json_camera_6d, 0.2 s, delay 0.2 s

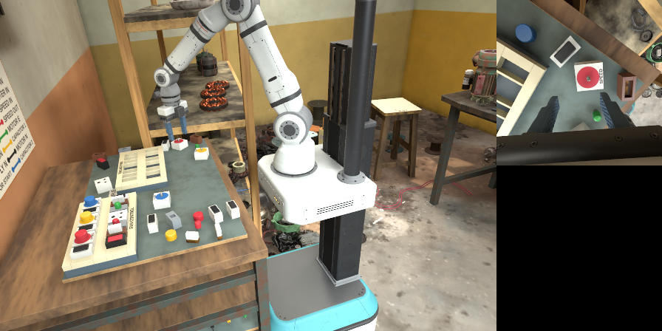R -273 -122 1292, 8 88 48, 58 -43 70, 60. Base. Camera 566, -7 -88 -47
{"arm": {"position": [-0.273, -0.122, 1.292], "rotation": [-0.814, -0.217, 0.539, 0.575, -0.430, 0.696], "gripper": 0.060}, "base": [0.000, 0.000, 0.000]}

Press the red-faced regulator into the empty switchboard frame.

{"arm": {"position": [-0.278, -0.132, 1.311], "rotation": [-0.823, -0.209, 0.529, 0.563, -0.431, 0.705], "gripper": 0.060}, "base": [0.000, 0.000, 0.000]}
